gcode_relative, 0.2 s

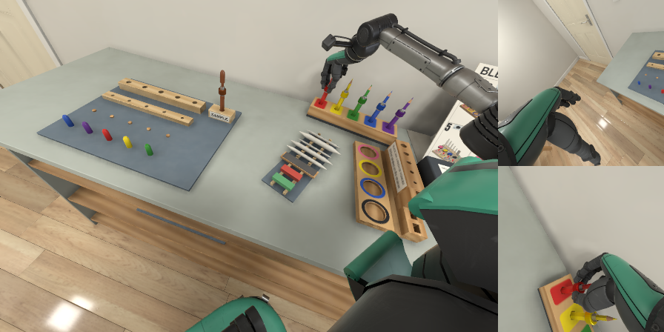R 545 -644 914, -5 -12 -99, 91 -41 1, 15, tips 15 33 124, 24 60 126, 6 64 126, -10 40 64, -21 39 58. L 485 287 1289, 0 0 -100, -95 -30 0, 96, tips 15 12 123, 21 -106 124, 4 -106 125, -13 -107 122, -28 -104 102. Base. Head -32 39. Camera 163 -46 1214, 50 -42 -76, -52 -84 11

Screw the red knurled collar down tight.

T1 G91 G1 X0.3 Y0.3 Z0.1 A0.0 B0.1 C-22.2 S0.5
T1 M100 (thumb) 0.4 1.2 -0.5
T1 M100 (index) -0.2 -1.3 -0.9
T1 M100 (ring) 0.0 0.0 -1.1
T1 M100 (little) 0.5 0.5 -1.4
